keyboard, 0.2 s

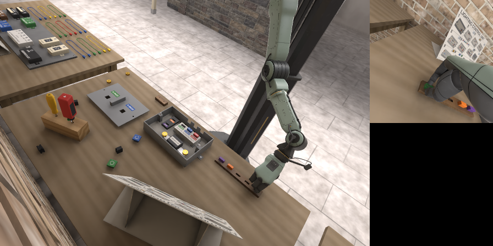R 462 803 443, -6 100 -5, -76 -8 -64, 1, tips 20 40 149, 23 68 150, 8 52 82, -13 48 74. Base. Camera 835, 12 71 70, 99 -17 0

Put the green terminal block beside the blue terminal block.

> x1 middle 0 0 -1 ring 0 1 -2
